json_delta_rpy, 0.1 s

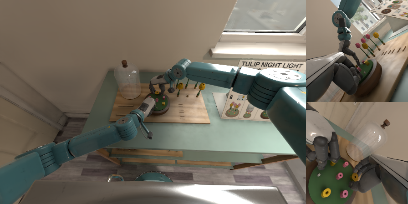R 569 -13 63, 0 -1 -100, 52 85 -1, 27, tips 15 25 124, 24 67 125, 6 67 125. L 477 7 54, 49 -24 -84, -76 35 -55, 0, tips 21 -44 80, 18 -43 122, 6 -43 74. Base. Camera 142 1 549, 59 1 -80, 2 -100 0

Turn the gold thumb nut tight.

{"right": {"position": {"x": -0.5, "y": 0.6, "z": -0.2}, "rotation": {"roll": -0.2, "pitch": -0.1, "yaw": 7.9}}}
